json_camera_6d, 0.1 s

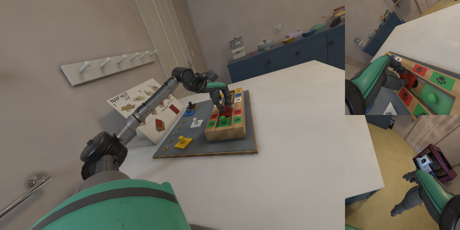R 278 -63 -63, 38 87 30, 87 -45 20, 96, tips 15 -12 123, 21 106 124, 4 106 125, -13 107 122, -28 104 102. L 205 -30 562, 46 81 37, -73 58 -37, 10, tips 15 -32 125, 24 -56 126, 6 -58 126, -10 -43 56, -22 -41 51. Base. Head 72 11. Camera 292, -38 -87 -30
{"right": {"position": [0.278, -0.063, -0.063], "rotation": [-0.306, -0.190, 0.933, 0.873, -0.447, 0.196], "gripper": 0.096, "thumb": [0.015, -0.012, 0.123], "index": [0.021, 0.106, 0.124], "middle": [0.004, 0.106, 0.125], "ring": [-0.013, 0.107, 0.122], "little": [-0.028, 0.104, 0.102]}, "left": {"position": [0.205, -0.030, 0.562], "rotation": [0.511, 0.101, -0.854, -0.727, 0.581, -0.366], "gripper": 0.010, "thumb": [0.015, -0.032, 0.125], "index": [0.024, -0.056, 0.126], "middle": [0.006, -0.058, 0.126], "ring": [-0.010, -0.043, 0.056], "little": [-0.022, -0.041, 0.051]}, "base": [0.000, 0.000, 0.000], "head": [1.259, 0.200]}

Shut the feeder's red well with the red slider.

{"right": {"position": [0.278, -0.062, -0.063], "rotation": [-0.306, -0.190, 0.933, 0.873, -0.447, 0.196], "gripper": 0.096, "thumb": [0.015, -0.012, 0.123], "index": [0.021, 0.106, 0.124], "middle": [0.004, 0.106, 0.125], "ring": [-0.013, 0.107, 0.122], "little": [-0.028, 0.104, 0.102]}, "left": {"position": [0.195, -0.018, 0.542], "rotation": [0.508, 0.095, -0.856, -0.729, 0.577, -0.368], "gripper": 0.000, "thumb": [0.017, -0.045, 0.122], "index": [0.022, -0.049, 0.124], "middle": [0.006, -0.053, 0.123], "ring": [-0.010, -0.044, 0.055], "little": [-0.021, -0.041, 0.052]}, "base": [0.000, 0.000, 0.000], "head": [1.258, 0.200]}
